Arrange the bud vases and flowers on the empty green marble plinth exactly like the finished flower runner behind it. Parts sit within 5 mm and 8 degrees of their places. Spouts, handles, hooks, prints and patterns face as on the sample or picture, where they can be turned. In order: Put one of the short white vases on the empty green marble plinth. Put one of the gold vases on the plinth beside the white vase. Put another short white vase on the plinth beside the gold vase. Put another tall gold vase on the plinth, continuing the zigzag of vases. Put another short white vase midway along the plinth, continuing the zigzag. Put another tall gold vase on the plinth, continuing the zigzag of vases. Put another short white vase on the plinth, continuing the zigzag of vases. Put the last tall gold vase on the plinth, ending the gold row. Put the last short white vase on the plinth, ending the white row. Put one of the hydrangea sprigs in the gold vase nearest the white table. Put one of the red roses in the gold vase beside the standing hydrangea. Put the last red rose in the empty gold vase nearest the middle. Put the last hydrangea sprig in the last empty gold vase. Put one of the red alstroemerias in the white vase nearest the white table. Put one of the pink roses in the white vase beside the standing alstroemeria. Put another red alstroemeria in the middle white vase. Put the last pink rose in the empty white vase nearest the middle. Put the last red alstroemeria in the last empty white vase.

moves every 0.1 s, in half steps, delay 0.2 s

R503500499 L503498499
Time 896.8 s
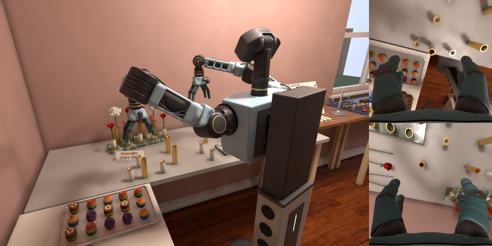C520 R518577578500600500418500442112t519434631i519566631m481566631r481434631e589539556 L441596485500600500582500558111t519566631i519434631m481434631r481566631e462525413

hold
L503500499
R504500499e501494503 Le496490505
Re502488505 Le496482507
R504500499e504482508 Le493476508
Re506480508 Le492472510
Re506478508 Le490468511
Re505474510 Le490464511
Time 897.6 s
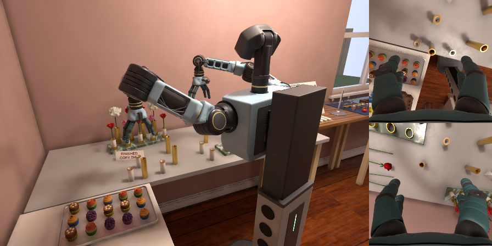C520 R518577578500600500418500442112t519434631i519566631m481566631r481434631e590537557 L441596485500600500582500558111t519566631i519434631m481434631r481566631e461522414

R503500499e505472510 Le489460513
Re505470510 Le489458515
Re506468508 Le488456517
Re504466508 Le487456519
Re502466507 Le489456520
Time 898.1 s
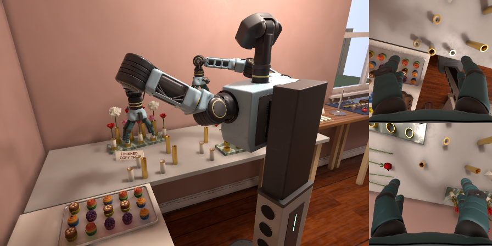C520 R518577578500600500418500442112t519434631i519566631m481566631r481434631e592531559 L441596485500600500582500558111t519566631i519434631m481434631r481566631e459514416

Re502468507 Le489458520
Re500470506 Le488460521
Re501472504 Le489462520
Re501474504 Le489466520
R504498499e499476504 Le492470518
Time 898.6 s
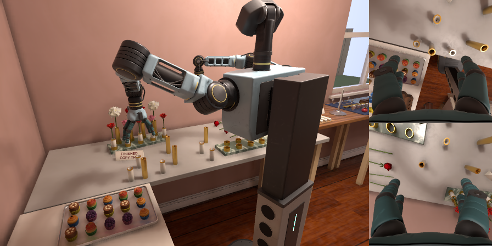C520 R518577578501600500418500442112t519434631i519566631m481566631r481434631e593524561 L441596485500600500582500558111t519566631i519434631m481434631r481566631e457505419

R503496499e499480502 Le492474516
Re496482501 L503496499
hold
hold
hold
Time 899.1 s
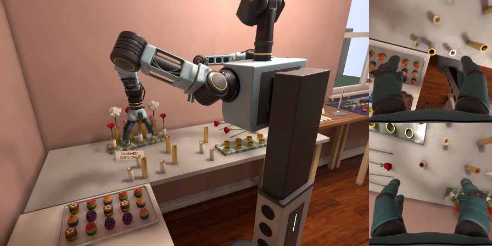C520 R518577578500600500418500442112t519434631i519566631m481566631r481434631e593520561 L441596485500600500582500558111t519566631i519434631m481434631r481566631e456500422

hold
B500500499
B500497492
B499492481
B498486467
B497482455
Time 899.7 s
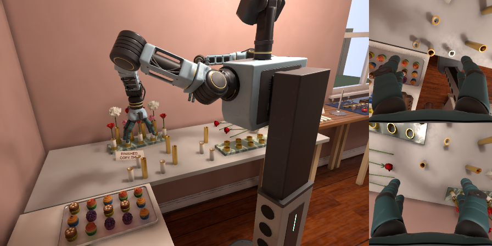C520 R524577581501600500416501445112t519434631i519566631m481566631r481434631e597520562 L443596491501600500584499555111t519566631i519434631m481434631r481566631e456500425

B497478444
B496474436
B495471429
B494469425
B494469423
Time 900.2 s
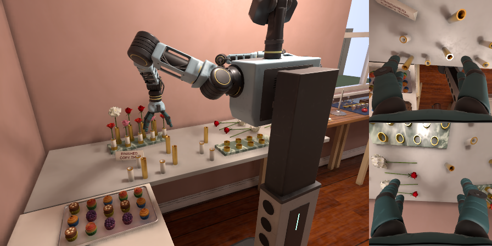C520 R563577594500600500407500463112t519434631i519566631m481566631r481434631e632520559 L466596521500600500593500537111t519566631i519434631m481434631r481566631e466500456

B495469423
B495471426
B495473431
B496475439
B497479448
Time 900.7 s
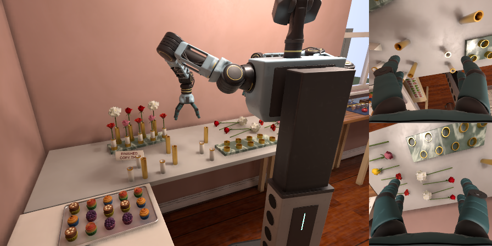C520 R623577597500600500400500492112t519434631i519566631m481566631r481434631e675520546 L509596557500600500600500508111t519566631i519434631m481434631r481566631e487500492

B497483459
B498488471
B499494485
hold
hold
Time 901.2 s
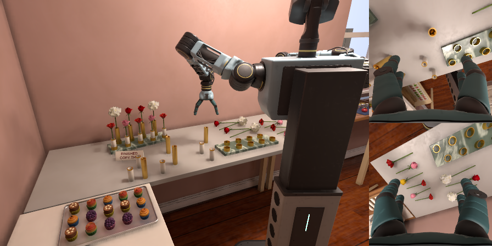C520 R646577593500600500400500504112t519434631i519566631m481566631r481434631e695520535 L529596566500600500600500496111t519566631i519434631m481434631r481566631e501500507

hold
hold
hold
hold
hold
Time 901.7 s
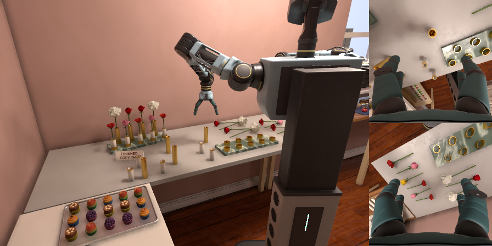C520 R645577594500600500400500504112t519434631i519566631m481566631r481434631e694520535 L527596566500600500600500496111t519566631i519434631m481434631r481566631e501500506

hold
hold
R520496492t500512500i500488500m500488500r500512500 L500504477t500488500i500512500m500512500r500488500
R542492487 L497512453501496503500
R573488478t500511500i500489500m500489500r500511500 L488522424503488503500t500489500i500511500m500511500r500489500
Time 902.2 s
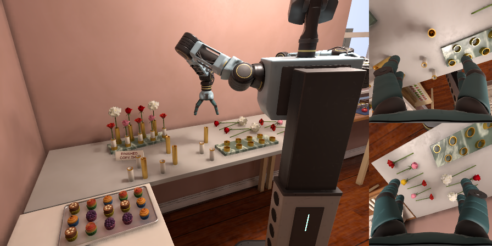C520 R646577593500600500400500504104t519440632i519561632m481561632r481439632e695520534 L527597565500600500600500497104t519560632i519439632m481439632r481561632e501500506

R596484473t500510499i500490499m500490499r500510499 L478534404504480506500t500489499i500510499m500510499r500490499
R614484469t500511500i500490500m500490500r500510500 L468546390504474506500t500489500i500511500m500511500r500489500
R623484468t500511500i500489500m500489500r500511500 L459556385504470506500t500489500i500511500m500511500r500489500e486486447
R627484467t500512500i500489500m500489500r500511500 L453562385503468503500t500488500i500512500m500512500r500488500e496482456
R629482468t500511500i500489500m500489500r500511500 L452566386501466503500t500488500i500511500m500511500r500489500
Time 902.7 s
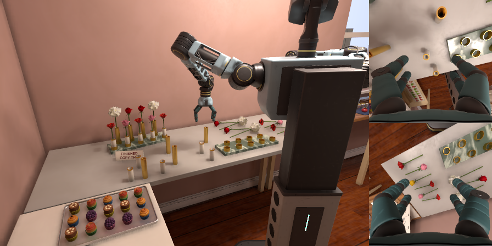C520 R663574589500600500400500503075t519456631i519547631m481547631r481454631e709519527 L522604548497600503600503509074t519544631i519454631m481454631r481546631e496499495

R630482466t500512500i500489500m500489500r500511500 L463568392500466500500t500488500i500511500m500511500r500489500
R630482466t500512500i500489500m500489500r500511500 L479566402498468499500t500488500i500512500m500512500r500488500
R630484466t500507500i500488500m500488500r500512500 L504560419499470497500t500495500i500512500m500512500r500488500
R630486466t500506500i500493500m500493500r500507500 L532554437497474497500t500495500i500505500m500505500r500495500
R625492469i500494500m500494500r500506500 L563550458498474495500t500497500i500506500m500506500r500494500
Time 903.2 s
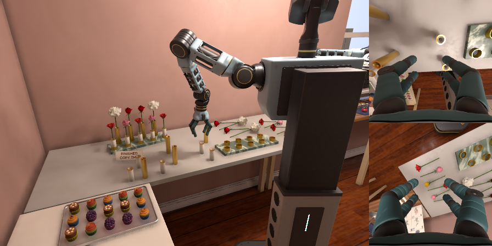C520 R692571582500600500400500503040t519473631i519529632m481529632r481471632e724520514 L516618527497600503594502533040t519528631i519471631m481471631r481529631e495498491

R616496470t500504499i500496499m500496499r500504499 L581550473496474494500t500494499i500507498m500507498r500493498
R598500474t500508498i500488497m500488497r500512497 L576548488498478495500t500499500i500503500m500503500r500497500
R575502479t500501500i500498500m500498500r500502500 L556544496i500501500m500501500r500499500
R547502486 L532532498501492498500
Rt500496501
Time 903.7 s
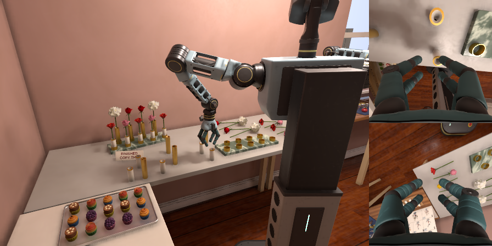C520 R712570577500600500400500503026t519479630i519521630m481521630r481479630e731522504 L530628523500600500589500546032t519524631i519476631m481476631r481524631e488516489

hold
Ri500501500m500501500r500499500
hold
L501500498
R499500497
hold
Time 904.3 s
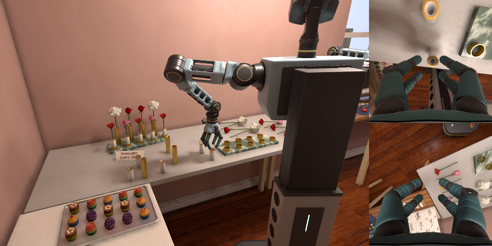C520 R714571577500600500400500504032t519476631i519524631m481524631r481476631e732522503 L531629523500600500588500547033t519525631i519475631m481475631r481524631e487522488

hold
hold
R499498496 L499498496
hold
hold
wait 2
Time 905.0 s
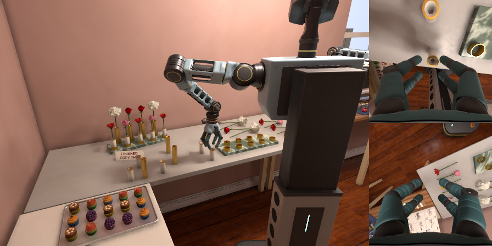C520 R714571577500600500400500504032t519476631i519524631m481524631r481476631e732522503 L531629522500600500588500547033t519525631i519475631m481475631r481524631e487522488

L502510501t500495500i500505500m500505500r500495500
L504522501
L506538502t500495500i500505500m500505500r500495500
L504550501t500495500i500505500m500505500r500495500
L502556501500500500500t500495500i500505500m500505500r500495500
L501556498t500495500i500505500m500505500r500495500
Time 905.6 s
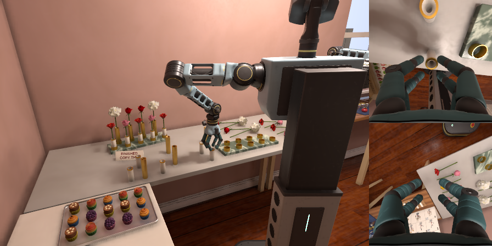C520 R714571577500600500400500504032t519476631i519524631m481524631r481476631e732522503 L532634523500600500588500547022t519519631i519481631m481481631r481519631e486532484

L501546498t500495500i500505500m500505500r500495500
L501534498t500495500i500505500m500505500r500495500
L501520498t500495500i500505500m500505500r500495500
L503510499500500500500t500495500i500505500m500505500r500495500
Lt500495500i500505500m500505500r500495500
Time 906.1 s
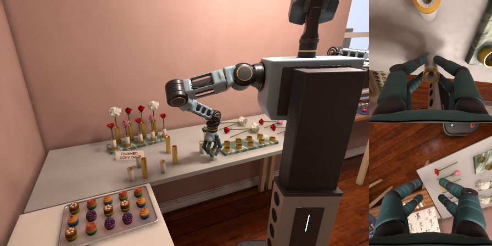C520 R714570577500600500400500504032t519476631i519524631m481524631r481476631e732522503 L532643523500600500588500547007t519511631i519488631m481488631r481512631e487547476

L501496498t500494500i500503500m500505500r500495500
L499480497i500499500m500505500r500501500
L500460500t500497498i500505498m500504498r500496498
L513450513t500493496i500512495m500511495r500489495e496478511
L528448529t500491495i500517493m500515493r500484493
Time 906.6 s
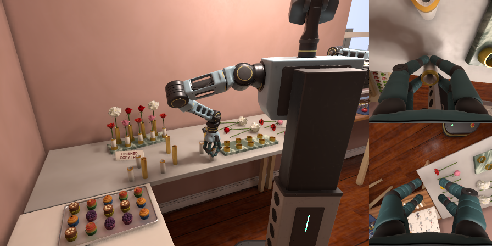C520 R714570577500600500400500504032t519476631i519524631m481524631r481476631e732522503 L532641523500600500588500547000t519505632i519490632m481492632r481509631e487545477

L553450550500502500500m500513494
L574452569500508500500
L594454583500518500500
L609456590500530500500
L617460591500538500500
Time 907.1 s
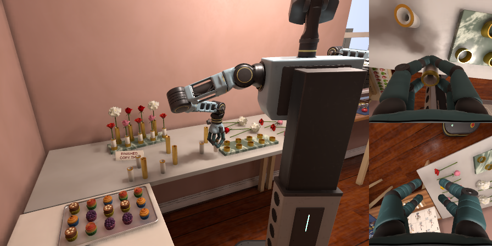C520 R714570577500600500400500504032t519476631i519524631m481524631r481476631e732522503 L542632533500600500590500544000t520502629i519496630m481497630r481503629e492560478

L622462588500542500500
L626466583502544501500
L629470576503544499500e597538618
L633474569503544499500e592512620
L635480563503544499500e592496616
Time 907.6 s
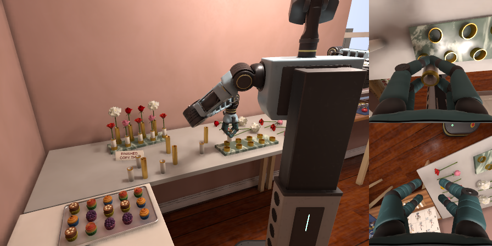C520 R714571577500600500400500504032t519476631i519524631m481524631r481476631e732522503 L569625552499600499599501515000t520502629i519496630m481497630r481503629e511578499

L637486555503544499500
L640490548501542498500e605484595
L643496538501542498500e610478586
L645500533501542498500
L647506529503542499500
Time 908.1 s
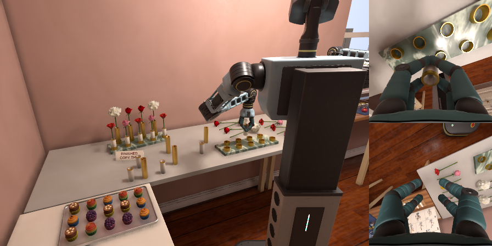C520 R714571577500600500400500504032t519476631i519524631m481524631r481476631e732522503 L594623562499600499599501488000t520502629i519496630m481497630r481503629e531577520

L646512524503542497500
L642520519501540496500
L631526511501536496500
L604532506501524496500
L575536502503514497500
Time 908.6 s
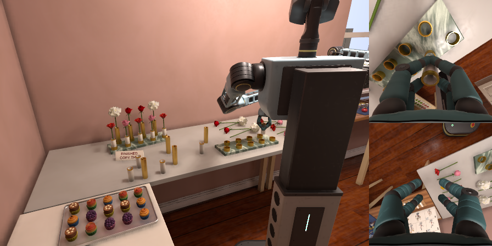C520 R714571577500600500400500504032t519476631i519524631m481524631r481476631e732522502 L625626568498600499591501458000t520502629i519496630m481497630r481503629e557571529

L542528500
L520518498
hold
L501504498
hold
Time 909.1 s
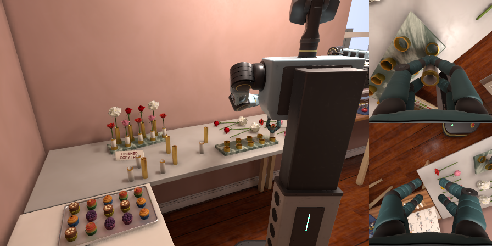C520 R714571577500600500400500504032t519476631i519524631m481524631r481476631e732522503 L633630568499600500589501455000t520502629i519496630m481497630r481503629e567570529

hold
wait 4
L497498497
hold
hold
L496498499
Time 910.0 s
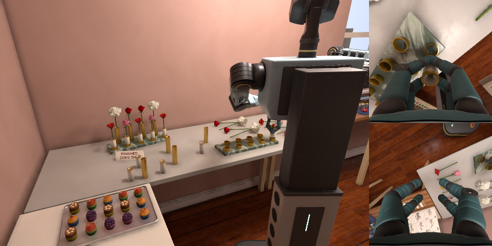C520 R714571577500600500400500504032t519476631i519524631m481524631r481476631e732522503 L633631568500600500589500455000t520502629i519496630m481497630r481503629e567570529

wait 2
L504498508499500502500
L511502517501500504500
L514506522
L513510519503500503500
L507516511
L501522504
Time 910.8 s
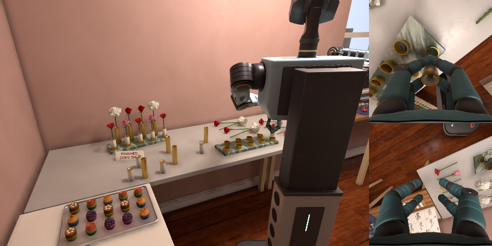C520 R714571577500600500400500504032t519476631i519524631m481524631r481476631e732522503 L635632571498600500589502455000t520502629i519496630m481497630r481503629e572568529

L498528499
L499530497
L499526497
L497520497
L497512497
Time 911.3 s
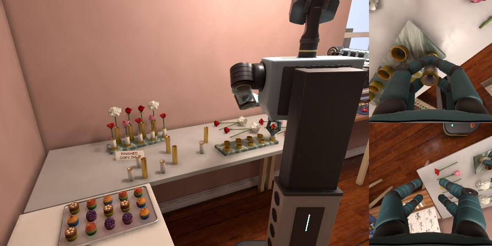C520 R714571577500600500400500504032t519476631i519524631m481524631r481476631e732522503 L635637572497600501589503455000t520502629i519496630m481497630r481503629e575568528

hold
hold
hold
L497498497i500510495
L496496499t499501500i500503498m500501498r500498498
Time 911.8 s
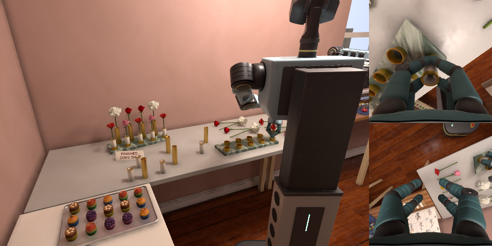C520 R714571577500600500400500504032t519476631i519524631m481524631r481476631e732522503 L635639572497600501589503455000t520502629i519496630m481497630r481503629e575568528

L496494499t499514502i500489501m500487501r500512501
L499490497t499518501i500479501m500477501r500522501
L499474497t499522501i500477501m500476502r500523502
L499456497t499518500r500519501e494496504
L496434499t500509500i500493500m500493500r500508500
L492418497t500502500r500502500
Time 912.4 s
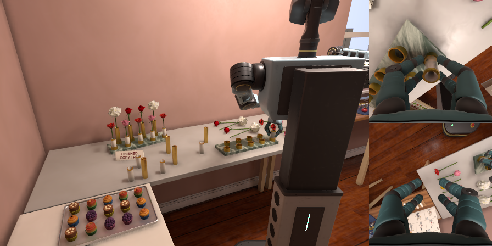C520 R714571577500600500400500504032t519476631i519524631m481524631r481476631e732522503 L635636572497600501589503455034t519525631i519475631m481475631r481525631e574568528

L482418498r500499500
L462426500500502500500
L432444502t500499500r500499500
L402458502500504500500
L378472505e392514501
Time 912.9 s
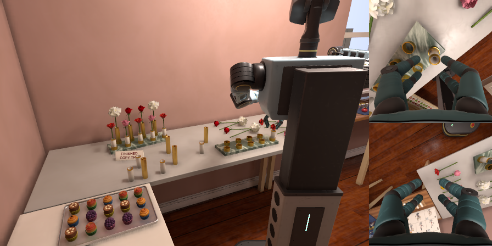C520 R714571577500600500400500504032t519476631i519524631m481524631r481476631e732522503 L629620573498600502589503454037t519527631i519473631m481473631r481527631e566567532

L363484504499504502500e384514492
L356492506499504502500e382510485
L354496505499504502500e383504479
Re497492503 L352498507497504501500e386498474
L352498507498504499500e391494467
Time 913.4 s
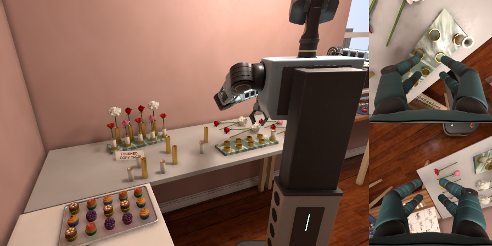C520 R714571577500600500400500504032t519476631i519524631m481524631r481476631e732522503 L603617574498600503588503452037t519527631i519473631m481473631r481527631e543569530

L351496508
L354496507498502499500
L353494509498502499500
L355494510
L355492510498502499500
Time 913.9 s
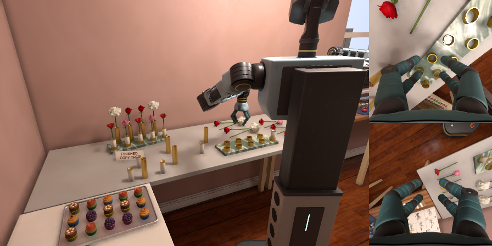C520 R714571577500600500400500504032t519476631i519524631m481524631r481476631e732521502 L577617576499600502587502450037t519527631i519473631m481473631r481527631e521567523

L355492510
L355494510498502499500
L357496510
L361500510498502499500
L372506509
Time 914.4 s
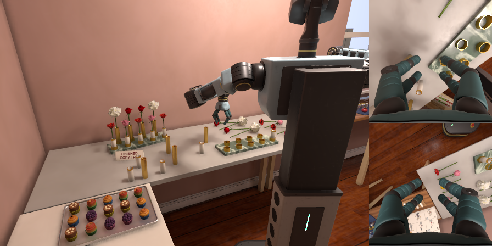C520 R714571577500600500400500504032t519476631i519524631m481524631r481476631e732521502 L548616578500600501586500449037t519527631i519473631m481473631r481527631e506560514

L398514508
L427520505
L458518500
L479512499
hold
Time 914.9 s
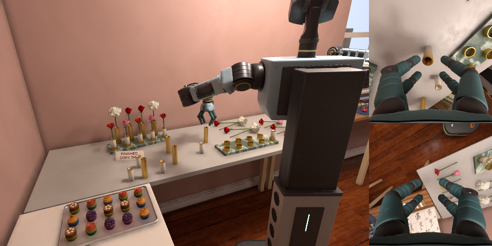C520 R714571577500600500400500504032t519476631i519524631m481524631r481476631e732521502 L528619580500600500586500449037t519527631i519473631m481473631r481527631e500556509

hold
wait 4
L503498497
hold
hold
L501500498
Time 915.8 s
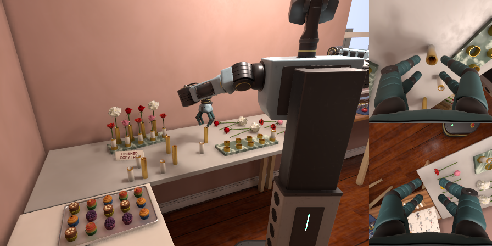C520 R714571577500600500400500504032t519476631i519524631m481524631r481476631e732521502 L528619580500600500586500449037t519527631i519473631m481473631r481527631e500557509

hold
hold
L502510501t500495500i500505500m500505500r500495500
L504524501
L506542502t500495500i500505500r500495500
L506556500t500495500i500505500m500505500r500495500
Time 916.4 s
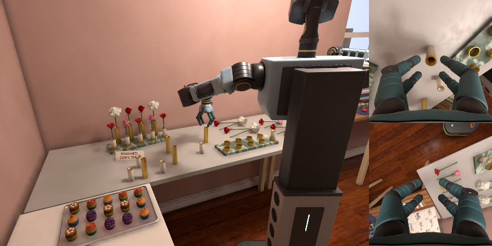C520 R714571577500600500400500504032t519476631i519524631m481524631r481476631e732521502 L528621580500600500586500449031t519523631i519476631m481476631r481524631e501557509

L504568499t500495500i500505500m500504500r500495500
L503574499t500495500i500505500m500504500r500495500
L501568498t500495500i500505500m500504500r500495500
L501560498t500495500i500505500m500504500r500495500
L499546497t500495500i500505500m500504500r500495500
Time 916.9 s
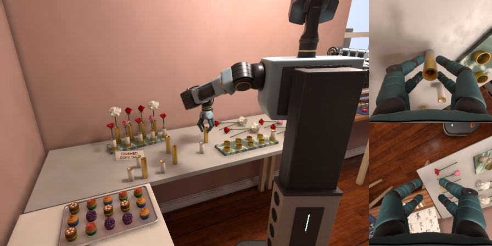C520 R714571577500600500400500504032t519476631i519524631m481524631r481476631e732521502 L529634581500600499586500449017t519516631i519483631m481482631r481517631e504562510

L499532497t500495500i500505500m500504500r500495500
L499518497t500495500i500505500m500504500r500495500
Lt500495500i500505500m500504500r500495500
Lt500495500i500505500m500504500r500495500
L501496498t500495500i500505500m500504500r500495500
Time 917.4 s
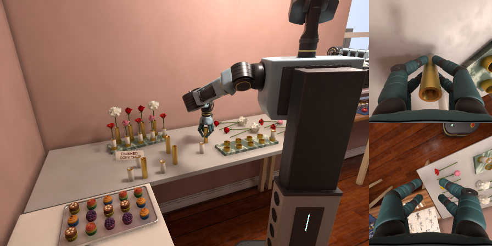C520 R714571577500600500400500504032t519476631i519524631m481524631r481476631e732521502 L529640581500600500586500449003t519509631i519490631m481487631r481510631e506564511

L501478498t500501500i500499500m500504500r500501500
L503460499t500498499i500504498m500503499r500497498
L518452498t500495497i500509495m500508496r500491496
L537454496500498500500t500493497i500510495r500489495e504500506
L571464497i500510495m500508496r500489495
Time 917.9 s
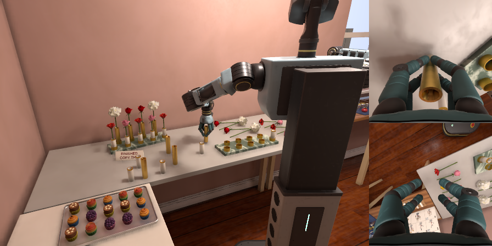C520 R714571577500600500400500504032t519476631i519524631m481524631r481476631e732521502 L530636581500600500586500449000t519506631i519492631m481490631r481508631e505563510

L602472497t500493497i500511495m500509496r500490495
L626476496i500512495m500510496r500489495
L640480497
L645482497t499493497
L647482497m500509496
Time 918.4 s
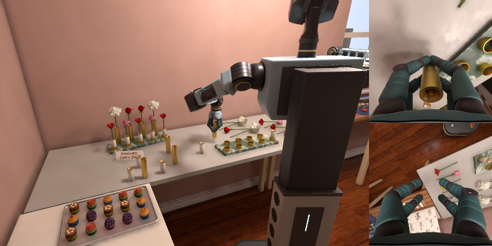C520 R714571577500600500400500504032t519476631i519524631m481524631r481476631e732521502 L552630580500600500586500449000t519505630i519493630m481493630r481505630e511565515

L647480497
L647480497501500498500
L647480497
L647480497e604512542
L646480499i500512494
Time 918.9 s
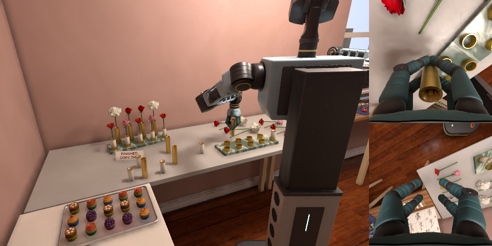C520 R714571577500600500400500504032t519476631i519524631m481524631r481476631e732521502 L579627580500600500586500449000t519505630i519493630m481493630r481505630e526569524

L647484497
L642488500
L632496498
L602506499
L573516497
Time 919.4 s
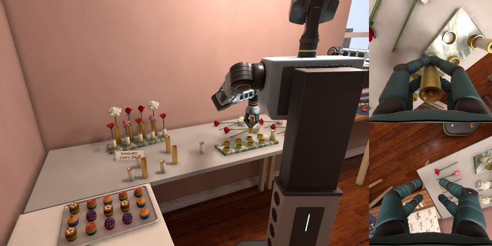C520 R714571577500600500400500504032t519476631i519524631m481524631r481476631e732521502 L610625581500600499586500449000t519505630i519493630m481493630r481505630e549569531

L541514497
L518510498
L505504498
hold
hold
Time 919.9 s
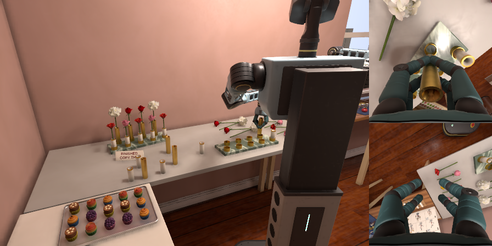C520 R714571577500600500400500504032t519476631i519524631m481524631r481476631e732521502 L618627581500600500586500449000t519505630i519493630m481493630r481505630e558568532

L499498497
hold
hold
hold
hold
L494498498
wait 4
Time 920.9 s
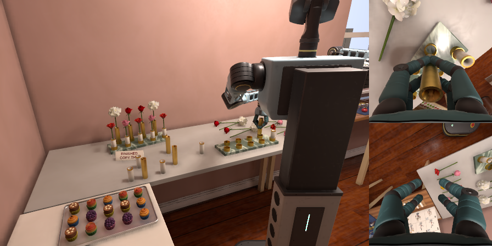C520 R714571577500600500400500504032t519476631i519524631m481524631r481476631e732521502 L617627581500600500586500449000t519505630i519493630m481493630r481505630e558568532

L502498505501500498500
L508500513503500497500
L509504516504500495500
L508510513504500495500
L504516508
L501522503
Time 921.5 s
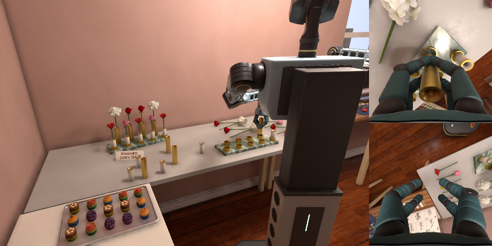C520 R714571577500600500400500504032t519476631i519524631m481524631r481476631e732521502 L619628583502600501586499449000t519505630i519493630m481493630r481505630e560567532

L501528498
L499530497
L497526497
L497520497
hold
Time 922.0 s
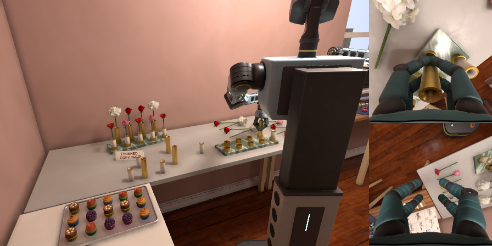C520 R714571577500600500400500504032t519476631i519524631m481524631r481476631e732521502 L619634584503600502586498449000t519505630i519493630m481493630r481505630e561568531

hold
L497500497
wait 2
Lt500495497i500510495m500507496r500492496
L497496497t500505500i500499499m500497500r500503500
Lt500515500i500487500m500487501r500515501
L499490497t499515501i500483501m500483502r500519501
